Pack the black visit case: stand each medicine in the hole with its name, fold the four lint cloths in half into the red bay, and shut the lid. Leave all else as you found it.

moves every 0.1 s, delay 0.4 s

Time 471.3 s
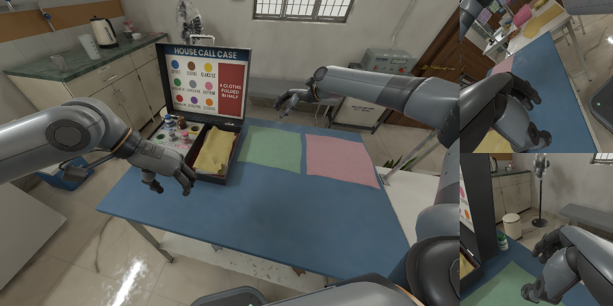C546 R555599409443582493488500599048t517514624i526579625m506579625r487540567e600539302 L463591310500600500400500498048t517485624i526421625m506421625r487460566e374549253 E489546

R526500490500504500500 B501500521
R527501490500504500500e509494487 L499500500 B501500522
R528500489500504500500 B500500524
R527499488499504500500 L499499499 B500500524
R528500486499504500500 B501500524
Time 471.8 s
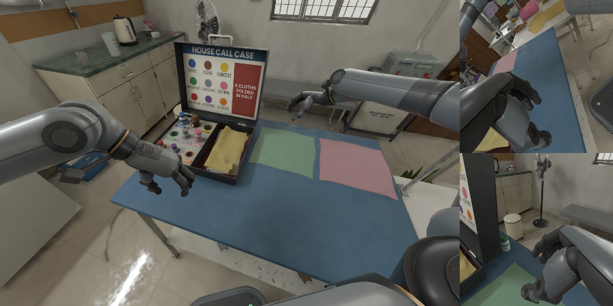C546 R567599404443582497495500600048t517514624i526579625m506579625r487540567e606538295 L462591309500600500400500496048t517485624i526421625m506421625r487460566e373549252 E489546

R529500486500504500500 B501500524
R530501486500505500500 B501500524
R529499485500505500500 L500500500 B501500524
R529499484500504500500 B500500523
R528499484500504500500 B500500523
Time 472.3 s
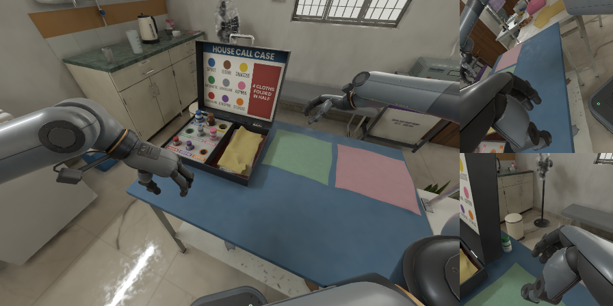C546 R583599398443582502503500600048t517514624i526579625m506579625r487540567e611536287 L462591309500600500400500496048t517485624i526421625m506421625r487460566e373548252 E489546

R528500483499505500500 B501500523
R527500484499505500500 B501500522
R526501484500504500500 L501500501 B501500521
R525500483500504500500 B500500520
R524499483500504500500 L501500500 B500500520
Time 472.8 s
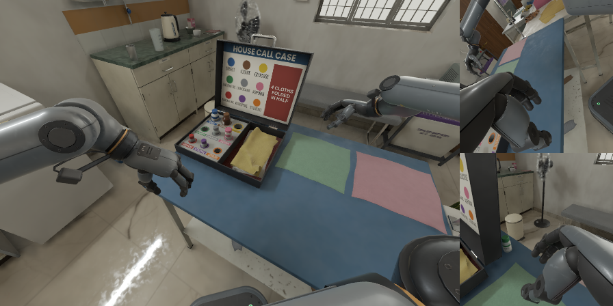C546 R599598389443582507512500599048t517514624i526579625m506579625r487540567e616534277 L462591309500600500400500496048t517485624i526421625m506421625r487460566e373548251 E489546

R523500483500504500500 L501500500 B501500519
R521500485500504500500 B501500518
R520500486499503500500 L501500501500501500500 B500500516
R520500485499503500500 L502500501 B500500515
R518500485500503500500 L503500500 B500500513
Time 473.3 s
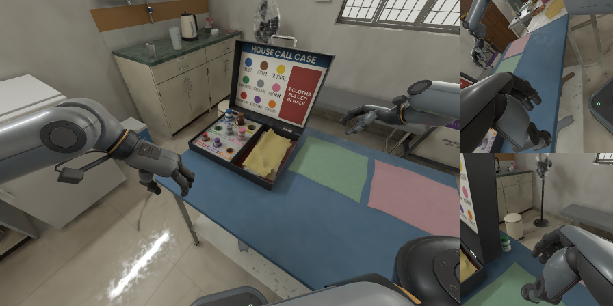C546 R613599380444582512521500598048t517514624i526579625m506579625r487540567e618531268 L462591309500600500400500496048t517485624i526421625m506421625r487460566e373549252 E489546

R516500487500503500500 L503500500e501498503 B501500512
R514500488500503500500 L502500501500501500500e501498503 B501500510
R513500490500502500500 L501500501 B500500509
R510500491500502500500 L502500501500501500500 B500500507
R509499491500502500500 L503499500 B500500506
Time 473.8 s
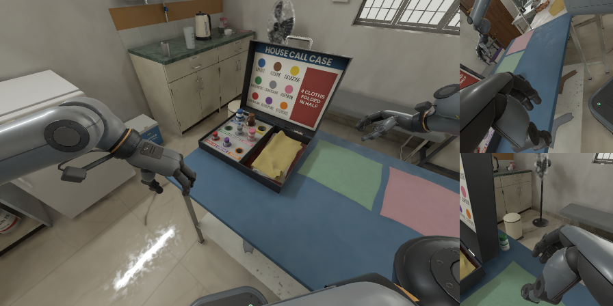C546 R624599372445582516527500596048t517514624i526579625m506579625r487540567e619529262 L463591310500600500400500497048t517485624i526421625m506421625r487460566e374549253 E489546

R508500493 L502500500 B500500504
R506500495500501500500 L502500501500501500500
R508500493500502500500 L503500501
R509500491 L502500501 B501500502
R507500492500501500500 L500500500 B502500504
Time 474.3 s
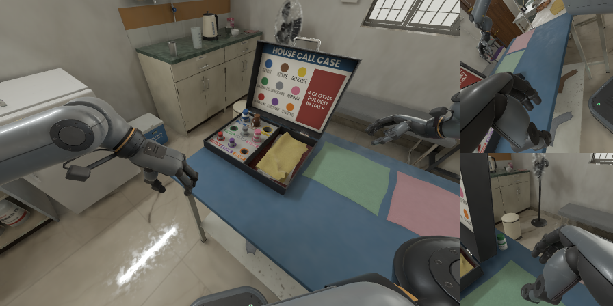C546 R630599367445582518531500595048t517514624i526579625m506579625r487540567e619528258 L464591310500600500400500498048t517485624i526421625m506421625r487460566e374549254 E489546

R505500493500501500500e501502494 L498500499 B502500508
R506500492500501500500 L496500499500499500500 B503500511
R507499490500501500500 L495500498 B504500514
R510500487500502500500 L496500498500499500500 B505500516
R513500484500503500500 L497500499 B505500517
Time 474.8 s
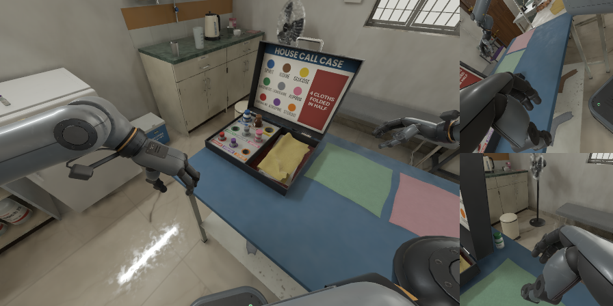C546 R634599363446582519533500594048t517514624i526579625m506579625r487540567e619527255 L465591310500600500400500499048t517485624i526421625m506421625r487460566e374550255 E489546

R515500481500503500500 L497500499500499500500 B506500519
R517500477499503500500 L497500499 B506500520
R518499476499503500500 L497500499500499500500 B506500522
R519500474500504500500 L498500499 B507500522
R520500472500504500500 L499500499 B507500523
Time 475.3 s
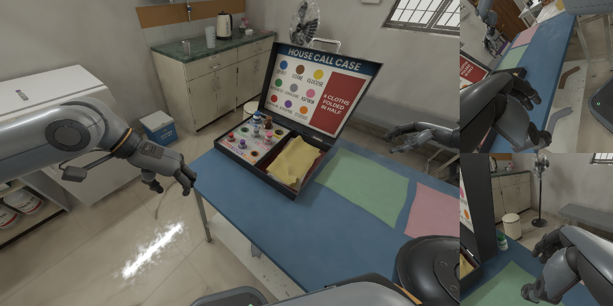C546 R639599355447582522537500593048t517514624i526579625m506579625r487540567e619527249 L463591310500600500400500498048t517485624i526421625m506421625r487460566e374549253 E489546

R520500471500504500500 L499500500 B507500522
R520500471500504500500e498503480 B507500522
R520499471500504500500 B507500522
R519500471500504500500 B506500521
R517500471500504500500 L501500500 B506500520
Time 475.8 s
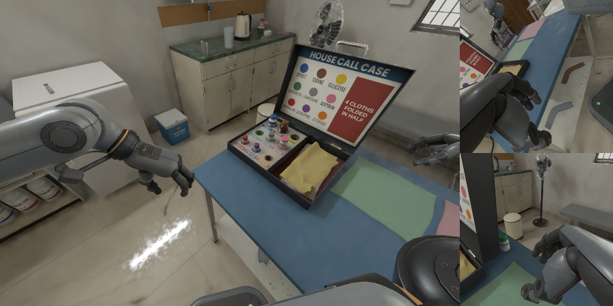C546 R650599341448582525544500590048t517514624i526579625m506579625r487540567e618525241 L462591309500600500400500496048t517485624i526421625m506421625r487460566e373548251 E489546

R516499472500504500500 L502500500 B506500518
R515500474499504500500 L502500501 B505500516
R513500476500504500500 L502500502500501500500 B504500513
R512500478500503500500 L503500501 B503500511
R510500481500502500500 L503500500500501500500 B503500509
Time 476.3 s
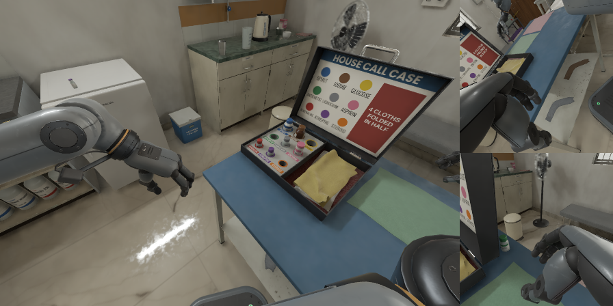C546 R660598325451582530551499586048t517514624i526579625m506579625r487540567e616526231 L462591309500600500400500496048t517485624i526421625m506421625r487460566e373548251 E489546

R508500485500502501500 L503500501 B502500507
R506500489500502501500 L503500502500501500500
R505500492500502500500 L504500501 B500500501
R504500493 L504499500500501500500
R503500495 L503499501
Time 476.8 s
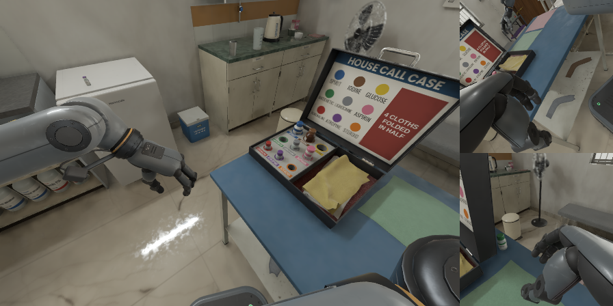C546 R667599313453582532556500583048t517514624i526579625m506579625r487540567e614527225 L464591310500600500400500498048t517485624i526421625m506421625r487460566e374549253 E489546

L501500501500501500500
R500500499 L500500501
hold
hold
hold
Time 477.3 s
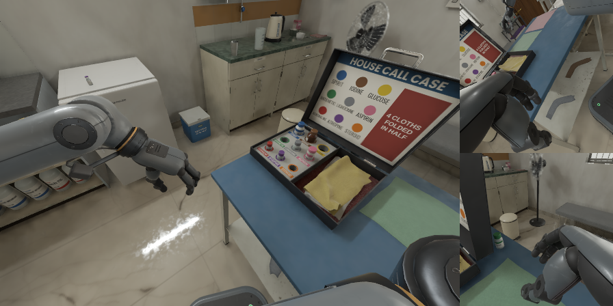C546 R669599309453582533558500582048t517514624i526579625m506579625r487540567e613527224 L465591311500600500400500499048t517485624i526421625m506421625r487460566e374550255 E489546

hold
R506497502e502505501
R513494505e505510504
R518491507e507511509
R521490508e508512513
R523489509e509514516
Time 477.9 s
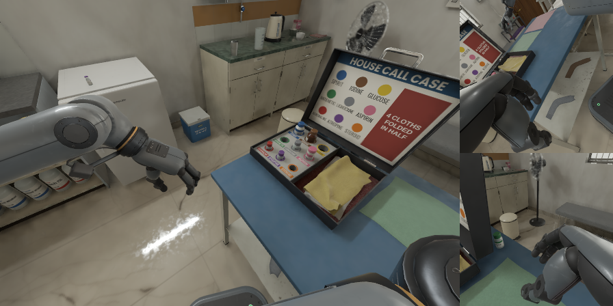C546 R669599309453582533558500582048t517514624i526579625m506579625r487540567e613527224 L465591311500600500400500500048t517485624i526421625m506421625r487460566e375550255 E489546

R523489509e509513519
R523489509e508512522
R523490509e507511526
R517492507e505508522
R511494504e503505515
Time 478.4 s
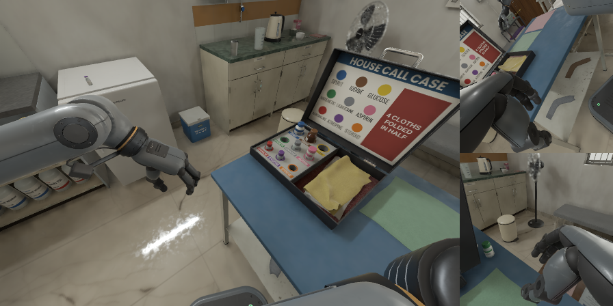C546 R680593313453582533558500582048t517514624i526579625m506579625r487540567e617534229 L465591311500600500400500500048t517485624i526421625m506421625r487460566e375550255 E489546

R505497501
R501499500
hold
hold
hold
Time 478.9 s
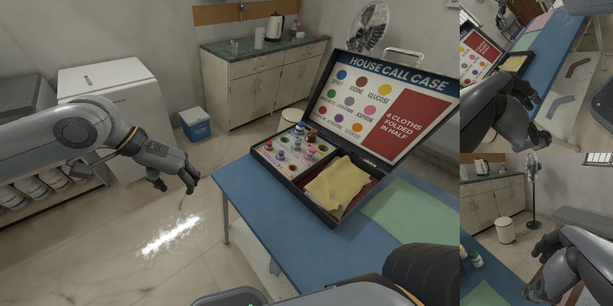C546 R689589316453582533558500582048t517514624i526579625m506579625r487540567e621539241 L465591311500600500400500500048t517485624i526421625m506421625r487460566e375550255 E489546

R500497500 L500497500
R500493500e500493500 L500493500e500493500
R500488500e500487501 L500489500e500488500
R500484499e500483500 L500485499e500484500
R500481499e500481500 L500481499e500481500
R500477500e500479500 L499477500e500478500
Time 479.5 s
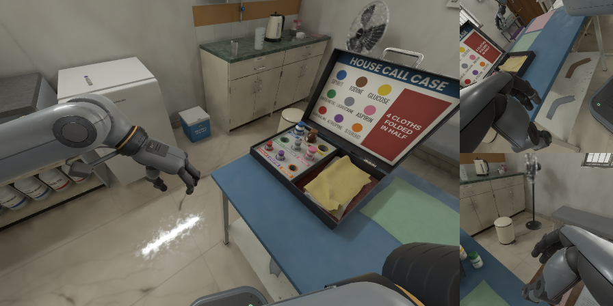C546 R690588316453582533558500582048t517514624i526579625m506579625r487540567e621539241 L465590311500600500400500500048t517485624i526421625m506421625r487460566e375550255 E489546

R500473500e500477499 L499473500e500477500
R499474500e500477499 L500474500e500477500
R499480500e500480500 L500480500e500480501
R500483501e500483500 L500484500e500483500
R500480501e500480500 L500480500e500480500
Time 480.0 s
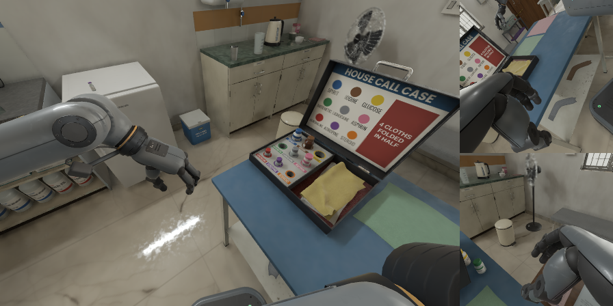C546 R690588316453582533558500582048t517514624i526579625m506579625r487540567e621540241 L465590311500600500400500500048t517485624i526421625m506421625r487460566e375551255 E489546

R500478499e500478500 L500478500e500478500
R500480499e500480500 L500480500e500480500
R500480500e500480500 L499480500e500480500
R500478500e500478500 L500478500e500478500
R500478500e500477500 L500478500e500478500
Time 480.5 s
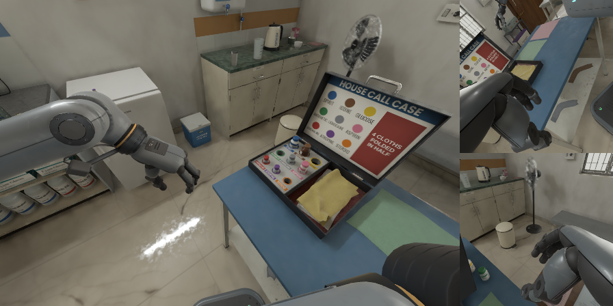C546 R689587316453582533558500582048t517514624i526579625m506579625r487540567e621539241 L465589311500600500400500500048t517485624i526421625m506421625r487460566e375551255 E489546

R500478500e500478500 L500478499e500478500
R500478500e500478500 L500479499e500478500
R500478499e500478500 L500479500e500478500
R500478500e500478500 L500478500e500478500
R499478500e500478500 L500478500e500478500
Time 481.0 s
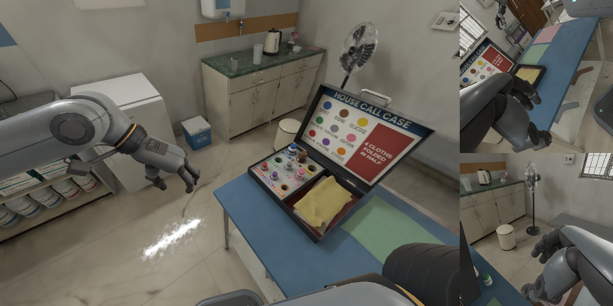C546 R690587316453582533558500582048t517514624i526579625m506579625r487540567e621540241 L465589311500600500400500500048t517485624i526421625m506421625r487460566e375551256 E489546

R499481500e500481500 L500481500e500481500
R500484500e500484500 L499484500e500484500
R500482500e500482500 L499482500e500482500
R500481500e500481500 L500481500e500481500
R500481500e500481500 L500481500e500481500
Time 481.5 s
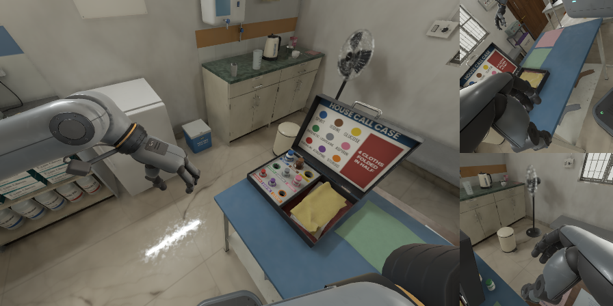C546 R689587316453582533558500582048t517514624i526579625m506579625r487540567e621539241 L465589311500600500400500500048t517485624i526421625m506421625r487460566e375550256 E489546

R500480500e500479500 L500480500e500479500
R500481500e500479500 L500481500e500479500
R500485500e500481500 L500485500e500481500
R500489500e500488500 L500490500e501487500
R500494500e499494500 L500494500
